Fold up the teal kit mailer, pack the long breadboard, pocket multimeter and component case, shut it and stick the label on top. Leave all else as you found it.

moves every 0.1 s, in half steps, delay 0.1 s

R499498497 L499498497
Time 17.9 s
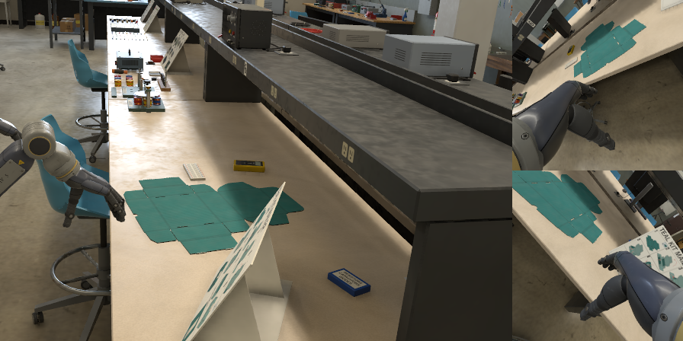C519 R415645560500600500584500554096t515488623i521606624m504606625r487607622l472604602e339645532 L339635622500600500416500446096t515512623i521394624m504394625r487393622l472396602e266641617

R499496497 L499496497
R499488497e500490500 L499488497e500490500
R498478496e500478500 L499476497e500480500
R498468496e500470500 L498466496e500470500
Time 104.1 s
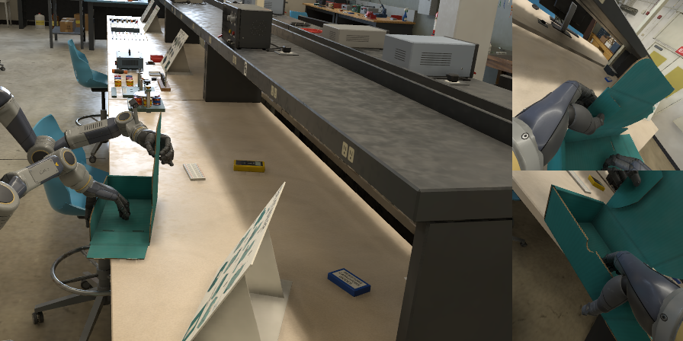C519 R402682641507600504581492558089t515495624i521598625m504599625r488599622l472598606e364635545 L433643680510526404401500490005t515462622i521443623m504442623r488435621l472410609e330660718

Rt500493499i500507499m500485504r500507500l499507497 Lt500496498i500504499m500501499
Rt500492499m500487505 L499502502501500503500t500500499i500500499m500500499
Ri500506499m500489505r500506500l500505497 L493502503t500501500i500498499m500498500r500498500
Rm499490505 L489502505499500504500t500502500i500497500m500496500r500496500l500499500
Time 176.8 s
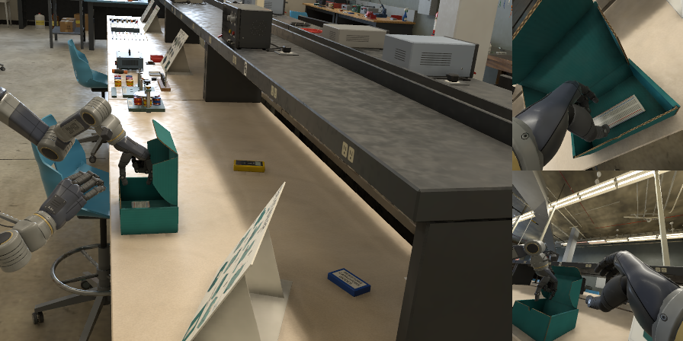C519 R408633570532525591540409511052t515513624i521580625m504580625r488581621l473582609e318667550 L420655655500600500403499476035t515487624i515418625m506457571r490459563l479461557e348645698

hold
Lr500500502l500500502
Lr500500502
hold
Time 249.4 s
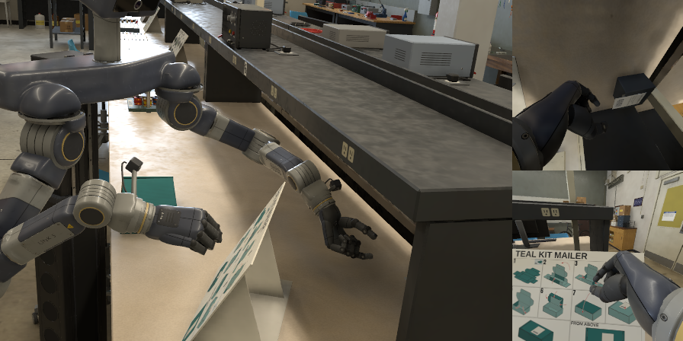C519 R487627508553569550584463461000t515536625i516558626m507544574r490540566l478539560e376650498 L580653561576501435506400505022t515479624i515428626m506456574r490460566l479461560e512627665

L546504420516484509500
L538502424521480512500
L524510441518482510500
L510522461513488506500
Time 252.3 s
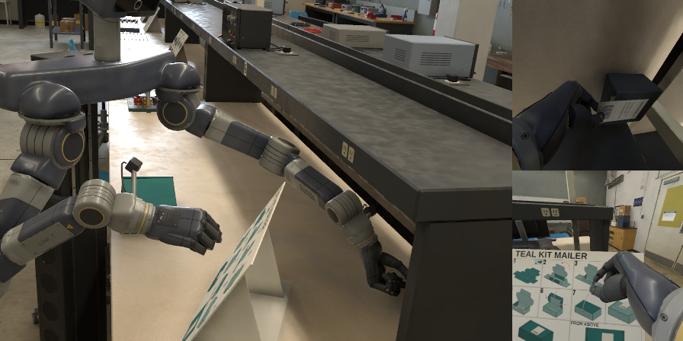C519 R487627507553569550584463461000t515536625i516558626m507544574r490540566l478539560e376650498 L602667544585517450515402491000t515459623i517450625m506456571r490460564l479461557e524621630

L487484501t505464479m500500497
L481476499t505465479m500500497r500500497l500500498
L468466490i508537475m500500497l500500498
L451460486
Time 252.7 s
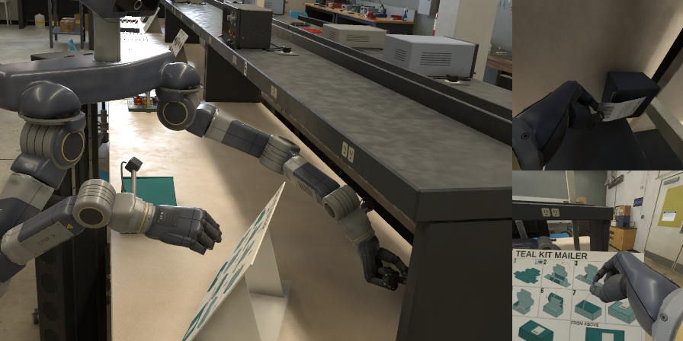C519 R487627508553569550584463461000t515536625i516558626m507544574r490540566l478539560e376650498 L600663544585517451515402491000t515458623i517450625m506456568r490460560l479461554e524621631

L450462499497502498500t506466480m500500497r500499497l500499498
L458470519493506495500
L463482547486514493500
L465492568481520489500m500499498r500499499l500499499
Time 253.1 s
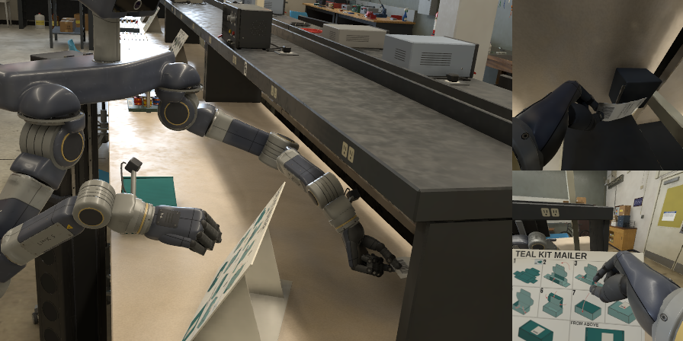C519 R487627507553569550584463461000t515536625i516558626m507544574r490540566l478539560e376650498 L589655545584514447513401494000t515458623i517450625m506456565r490460557l479460552e524620637

L461492582479522488500e449532620
L451488582482518490500e443520614
L437478571501508498500r499499499l500499499e461496582
L425468556519500508500
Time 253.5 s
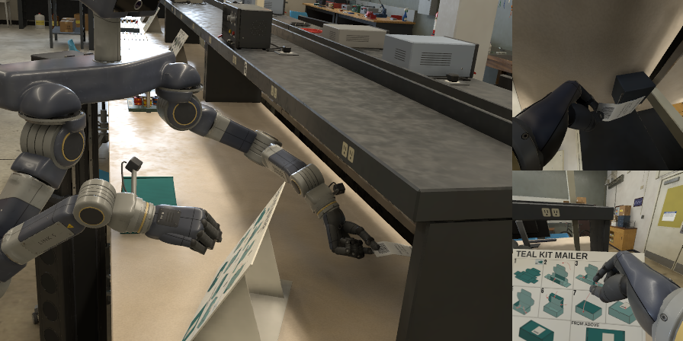C519 R487627508553569550584463461000t515536625i516558626m507544574r490540566l478539560e376650498 L579653562576501435506400506000t515458623i517450625m506455563r490459557l478459551e513627662

L426466548524496511500
L433470544522496510500r500498499
L459480528514496507500
hold
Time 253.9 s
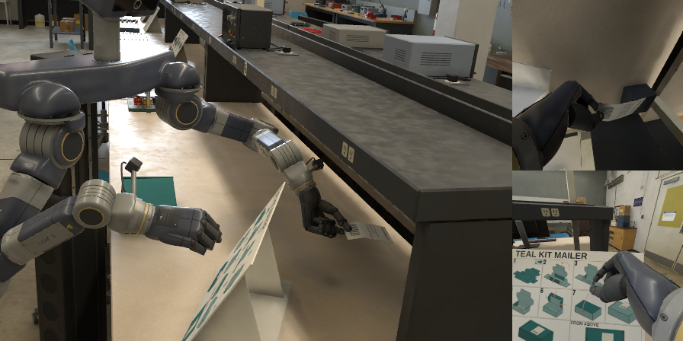C519 R487627507553569550584463461000t515536625i516558626m507544574r490540566l478539560e376650498 L564646571577516438513401491000t515458623i517450625m506455563r490457556l478458551e511620671

hold
hold
hold
hold
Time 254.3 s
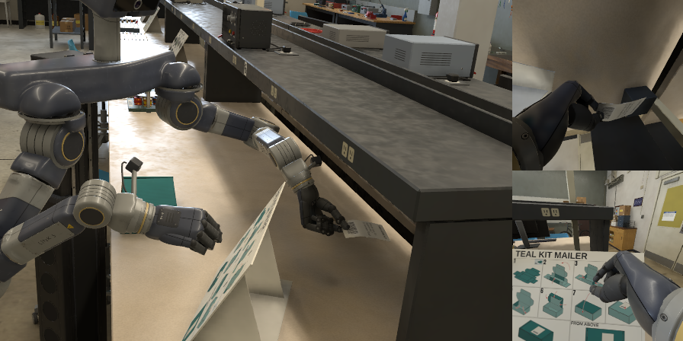C519 R487627507553569550584463461000t515536625i516558626m507544574r490540566l478539560e376650498 L564646572577517439514402490000t515458623i517450625m506455563r490457555l478458550e512619671

B496500504
B485498516
B470495531
B457493545
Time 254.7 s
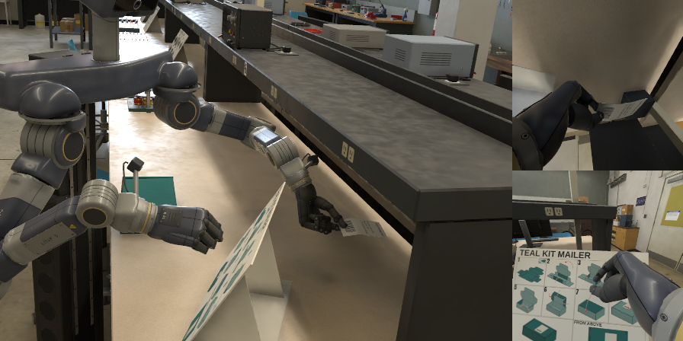C519 R488628511551569552586464464000t515536625i516558626m507544574r490540566l478539560e376650499 L562647578579518441515402490000t515458623i517450625m506455563r490457555l478458550e508619674

B448491554
B445490558
B448491555
B457493546
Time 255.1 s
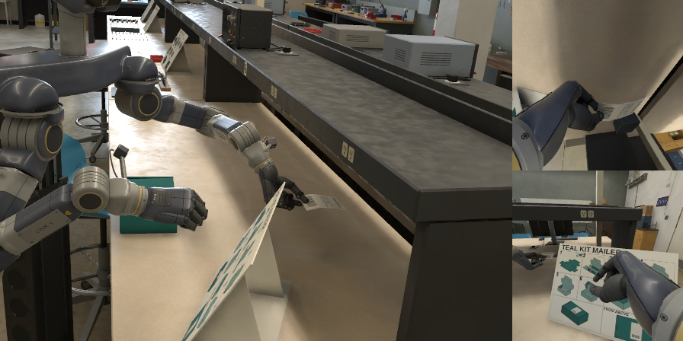C519 R476626534542569559590463479000t515536625i516558626m507544574r490540566l478539560e370650502 L539646612588517455515401493000t515458623i517450625m506455563r490457555l478458550e473619696

Lt508466480i509538474 B469495534
B484497518
B492500508
B489502511
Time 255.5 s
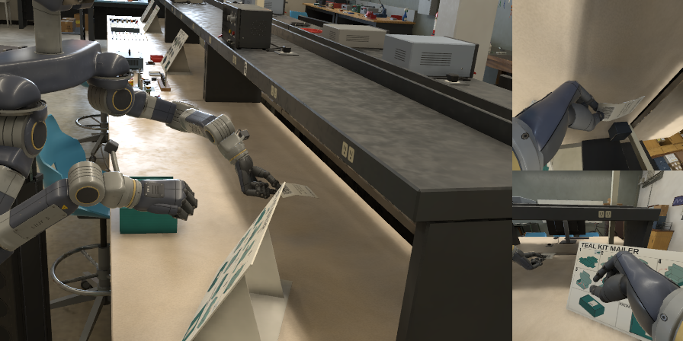C519 R470627543537569562592463486000t515536625i516558626m507544574r490540566l478539560e367650503 L526646627591517463516401494000t515458623i517450625m506455563r490457555l478458550e449619707

B477504521
B465506532
B454508541
B446508549
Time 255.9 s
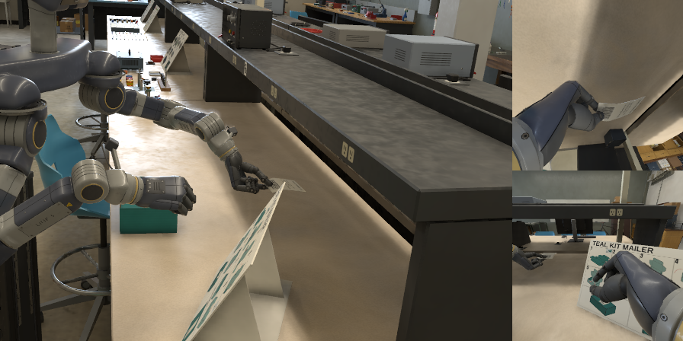C519 R466627555532569565593463493000t515536625i516558626m507544574r490540566l478539560e365650507 L515647642594518470517402495000t515458623i517450625m506455563r490457555l478458550e434619715

B440508554
B438509556
B438509557
B439508556
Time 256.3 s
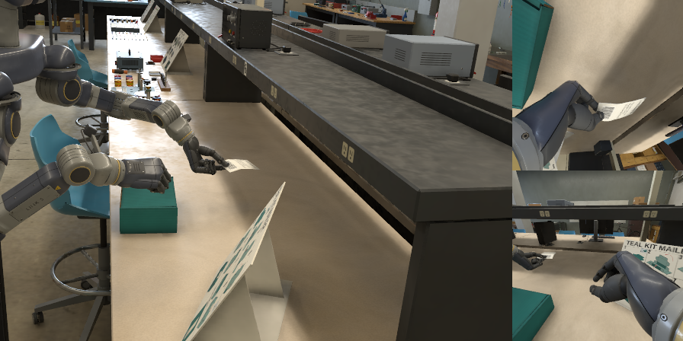C519 R447627581521569570593463509000t515536625i516558626m507544574r490540566l478539560e357650516 L481646675597517486517401498000t515458623i517450625m506455563r490457555l478458550e392619733

B443508553
L497498498 B450507546
B458506538
B468505530
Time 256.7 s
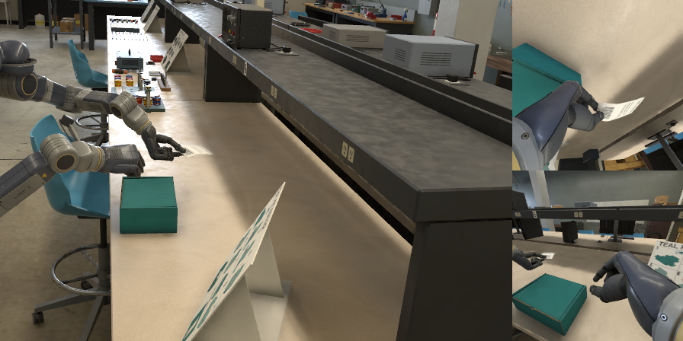C519 R427627602510569572590463523000t515536625i516558626m507544574r490540566l478539560e348650524 L446646700599517501517401501000t515458623i517450625m506455563r490457555l478458550e348619743

B479504520
hold
hold
hold
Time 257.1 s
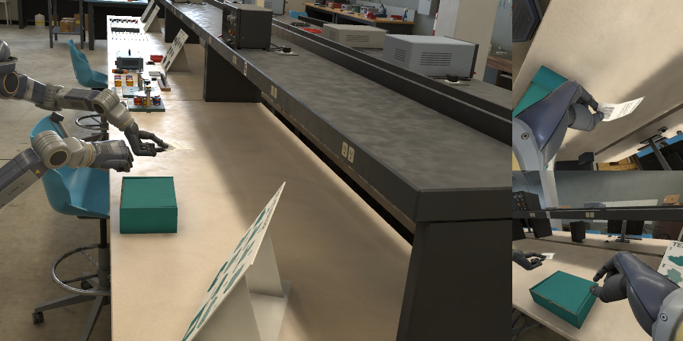C519 R420627607507569572589463527000t515536625i516558626m507544574r490540566l478539560e344650526 L435646706598517505517401501000t515458623i517450625m506455563r490457555l478458550e330619745

hold
hold
hold
hold
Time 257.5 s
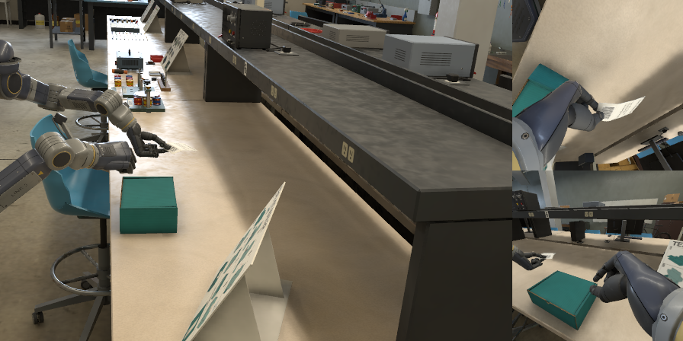C519 R421627607506569572589463527000t515536625i516558626m507544574r490540566l478539560e344650526 L436646706598517505517402501000t515458623i517450625m506455563r490457555l478458550e331619745

Lt508467481
hold
hold
R505502503493492495500 L492498480499506502500
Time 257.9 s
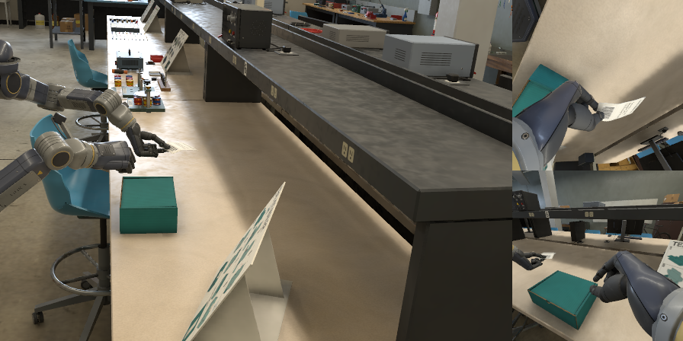C519 R421627607506569572589463527000t515536625i516558626m507544574r490540566l478539560e344650526 L436646706598517505517402501000t515458623i517450625m506455563r490457555l478458550e331619745

R513508509487484494500 L485496458498514503500
R520512514484478491500 L484494435497522505500
R524514514481476489500 L482494420498528506500
R524512514481476489500 L479494410497532508500
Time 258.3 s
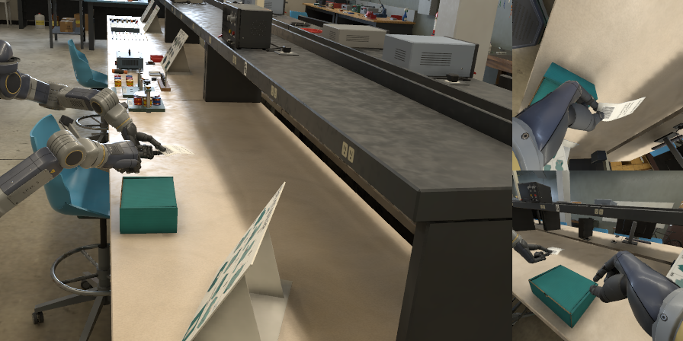C519 R425630609501575566582462542000t515536625i516558626m507544574r490540566l478539560e351646523 L433646695598520493520402501000t515458623i517450625m506455563r490457555l478458550e332618745

R521510512482478490500 L477494406494534508500
R518510512484482491500 L476494404495536507500
R516510511484482491500 L478494402495536507500
R518510512484480491500 L478494402496534509500
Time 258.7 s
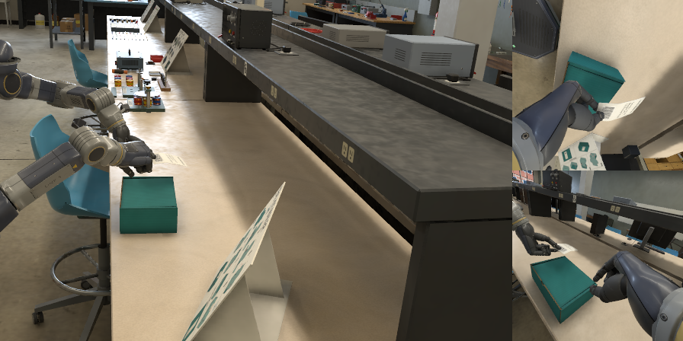C519 R430633612497584555572464560000t515536625i516558626m507544574r490540566l478539560e362639522 L429645673591525467526403497000t515458623i517450625m506455563r490457555l478458550e339615744

R520510514484480491500 L480494406496534509500
R521514515482478490500 L483494418495530507500
R523516516479474488500e554462510 L484496435497522505500
R524514519479474488500e554458513 L489496463499512502500
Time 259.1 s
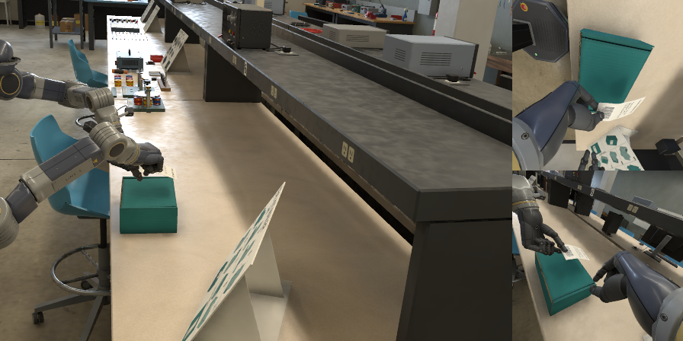C519 R435636614495590542558468575000t515536625i516558626m507544574r490540566l478539560e372633523 L425644653580529447531405494000t515458623i517450625m506455563r490457555l478458550e350614740

R524514519479474488500
R522514518479474488500 L497498501498502499500
R524514519479474488500
R525514517478474490500 L497500501
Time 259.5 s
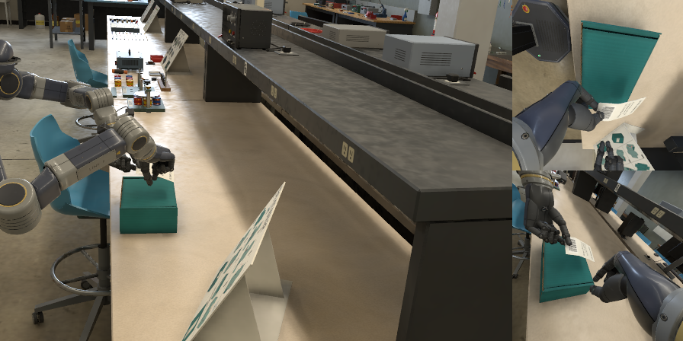C519 R440640617496596526538477590000t515536625i516558626m507544574r490540566l478539560e384625527 L424644650577529444531405493000t515458623i517450625m506455563r490457555l478458550e353613738

R523514516478474490500
R519512515481478489500
R514510512485482490500
R508504506492490494500
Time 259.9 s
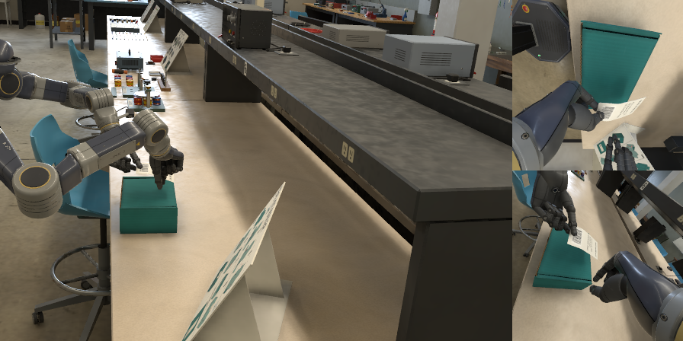C519 R446643620500599511520489597000t515536625i516558626m507544574r490540566l478539560e393618534 L424644650577529444531405493000t515458623i517450625m506455563r490457555l478458550e352614738

R502500501
hold
hold
R490506532498498499500 L496514502
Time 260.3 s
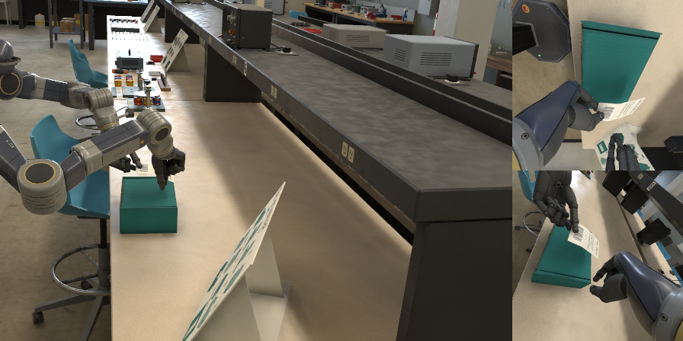C519 R447643621501600509517491598000t515536625i516558626m507544574r490540566l478539560e395617536 L424644650577529444531405493000t515458623i517450625m506455563r490457555l478458550e352614738

R482512565497494501500e524494536 L492530504500498500500
R478518589496492502500e533490554 L490540508t508467482i509539473
R478520599496490499500e534492567 L490540508500498500500
R476526602496490499500e531496575 L489536505
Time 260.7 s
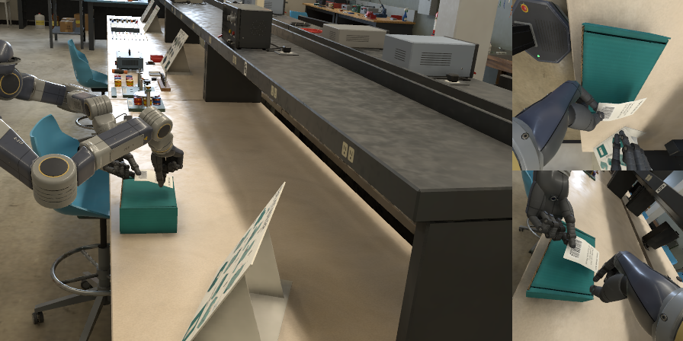C519 R443647635500600506512494599000t515536625i516558626m507544574r490540566l478539560e399616543 L423651651578529444531405494000t515458623i517450625m506455563r490457555l478458550e350617739

R476530595496492499500e525500573 L491528503
R481534567498494499500e514506553 L494514501
R489540536
R495548511
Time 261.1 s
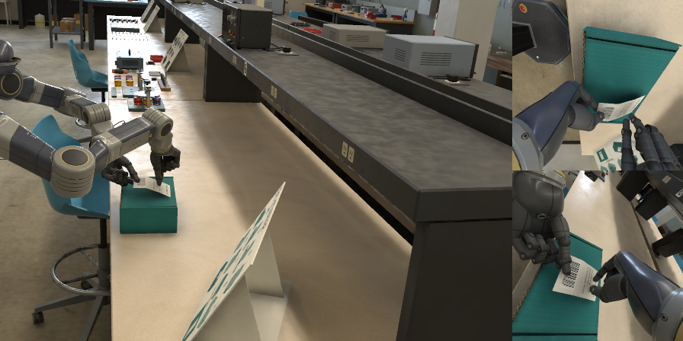C519 R439654653500600503506497600000t515536625i516558626m507544574r490540566l478539560e404616557 L421656652578529445531405494000t515459623i517450625m506455563r490457555l478458550e347620739

R497552501500500500500
R499542497
R497530498
R498528496 L498498499500500500500
